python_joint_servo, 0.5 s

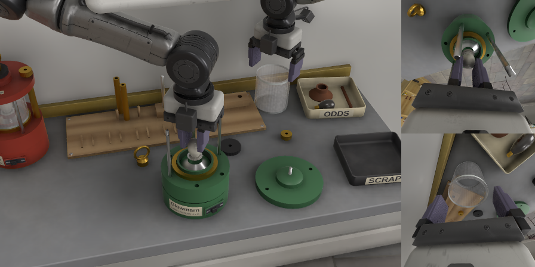R joints 37 39 -81 84 50 -62 -79, 418 -241 102, 0 0 -100, -76 -65 0, 94. L joints 46 11 -122 108 33 -76 -93, 162 0 142, 0 0 -100, -53 -85 0, 22. Torso joints 644. Base. Camera -558 140 786, 74 -16 -65, -21 -98 0
right.servo_j([0.641, 0.679, -1.419, 1.458, 0.865, -1.075, -1.377])
right.gripper.move(0.094)
left.servo_j([0.794, 0.192, -2.126, 1.893, 0.584, -1.319, -1.629])
left.gripper.move(0.022)
torso.move(0.644)
base.move(0.000, 0.000, 0.000)

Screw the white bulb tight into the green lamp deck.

left.servo_j([0.952, 0.082, -2.310, 1.894, 0.663, -1.187, -2.432])
left.gripper.move(0.016)
